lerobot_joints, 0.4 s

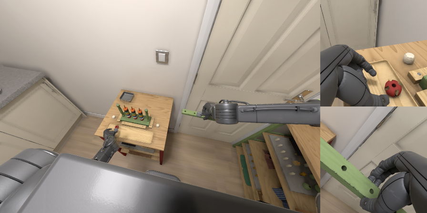R joints 103 46 -128 129 37 -64 103, 459 -153 1097, 0 0 -100, 100 -2 0, 23, tips 12 21 104, 19 57 105, 6 57 105, -8 36 47, -18 35 43. L joints -24 20 -1 91 -43 -43 145, 366 417 843, 68 0 -73, 0 -100 0, 22, tips 13 -15 105, 12 -64 105, 6 -36 62, -8 -34 55, -18 -33 50. Torso joints 921. Base. Head 12 54. Camera 124 15 1581, 57 12 -81, 21 -98 0
{"right_j1.pos": 102.8, "right_j2.pos": 45.8, "right_j3.pos": -127.8, "right_j4.pos": 128.6, "right_j5.pos": 37.0, "right_j6.pos": -64.4, "right_j7.pos": 103.0, "right_grip.pos": 29, "right_thumb_x.pos": 12.4, "right_thumb_y.pos": 21.1, "right_thumb_z.pos": 104.2, "right_index_x.pos": 19.1, "right_index_y.pos": 56.8, "right_index_z.pos": 104.8, "right_middle_x.pos": 5.5, "right_middle_y.pos": 57.3, "right_middle_z.pos": 105.5, "right_ring_x.pos": -8.2, "right_ring_y.pos": 36.3, "right_ring_z.pos": 46.8, "right_little_x.pos": -18.2, "right_little_y.pos": 35.0, "right_little_z.pos": 42.5, "left_j1.pos": -24.1, "left_j2.pos": 19.9, "left_j3.pos": -0.6, "left_j4.pos": 90.8, "left_j5.pos": -42.9, "left_j6.pos": -43.4, "left_j7.pos": 145.0, "left_grip.pos": 28, "left_thumb_x.pos": 12.5, "left_thumb_y.pos": -15.2, "left_thumb_z.pos": 104.6, "left_index_x.pos": 12.4, "left_index_y.pos": -63.8, "left_index_z.pos": 105.4, "left_middle_x.pos": 5.6, "left_middle_y.pos": -36.3, "left_middle_z.pos": 62.5, "left_ring_x.pos": -8.1, "left_ring_y.pos": -33.9, "left_ring_z.pos": 55.4, "left_little_x.pos": -17.6, "left_little_y.pos": -32.6, "left_little_z.pos": 49.8, "t1.pos": 920.6, "forward.pos": 0.0, "left.pos": 0.0, "turn_left.pos": 0.0, "pan.pos": 12.0, "tilt.pos": 54.1}

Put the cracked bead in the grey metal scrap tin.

{"right_j1.pos": 102.9, "right_j2.pos": 45.8, "right_j3.pos": -127.8, "right_j4.pos": 128.6, "right_j5.pos": 37.0, "right_j6.pos": -64.4, "right_j7.pos": 103.0, "right_grip.pos": 10, "right_thumb_x.pos": 13.6, "right_thumb_y.pos": 36.3, "right_thumb_z.pos": 100.2, "right_index_x.pos": 18.1, "right_index_y.pos": 47.7, "right_index_z.pos": 102.1, "right_middle_x.pos": 5.3, "right_middle_y.pos": 52.3, "right_middle_z.pos": 104.1, "right_ring_x.pos": -8.3, "right_ring_y.pos": 36.5, "right_ring_z.pos": 46.6, "right_little_x.pos": -17.9, "right_little_y.pos": 35.0, "right_little_z.pos": 42.6, "left_j1.pos": -20.3, "left_j2.pos": 19.0, "left_j3.pos": -1.2, "left_j4.pos": 86.2, "left_j5.pos": -44.0, "left_j6.pos": -42.3, "left_j7.pos": 145.5, "left_grip.pos": 28, "left_thumb_x.pos": 12.5, "left_thumb_y.pos": -15.5, "left_thumb_z.pos": 104.5, "left_index_x.pos": 12.5, "left_index_y.pos": -64.2, "left_index_z.pos": 105.4, "left_middle_x.pos": 5.6, "left_middle_y.pos": -36.4, "left_middle_z.pos": 61.8, "left_ring_x.pos": -8.1, "left_ring_y.pos": -34.0, "left_ring_z.pos": 55.9, "left_little_x.pos": -18.3, "left_little_y.pos": -33.4, "left_little_z.pos": 49.5, "t1.pos": 920.6, "forward.pos": 0.0, "left.pos": -0.1, "turn_left.pos": 0.0, "pan.pos": 12.0, "tilt.pos": 54.1}
